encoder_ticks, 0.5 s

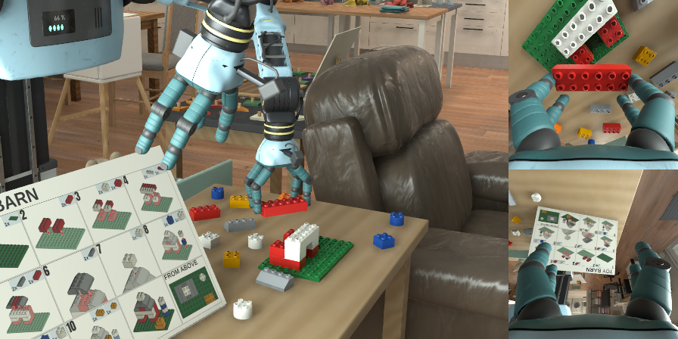R joints 106 24 -116 51 120 -107 108, 531 -235 381, -39 -4 -92, 10 -99 0, 112, tips 19 -66 131, 19 66 131, -19 66 131, -19 -66 131. L joints 61 68 -98 113 64 -63 108, 368 287 106, 0 0 -100, -56 -83 0, 91, tips 19 51 130, 19 -56 130, -19 -45 131, -19 45 131. Torso joints 793. Base. Camera 1071 -958 626, -50 81 -30, 85 52 1
3253,2319,733,2633,3417,835,3276,112,19,-66,131,19,66,131,-19,66,131,-19,-66,131,2738,2821,938,3331,2776,1330,3273,91,19,51,130,19,-56,130,-19,-45,131,-19,45,131,793,0,0,2048

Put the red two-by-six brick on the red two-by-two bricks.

3254,2320,734,2634,3417,835,3276,112,19,-66,131,19,66,131,-19,66,131,-19,-66,131,2727,2733,967,3291,2766,1292,3756,76,19,44,131,19,-46,131,-19,-45,131,-19,45,131,793,0,0,2048
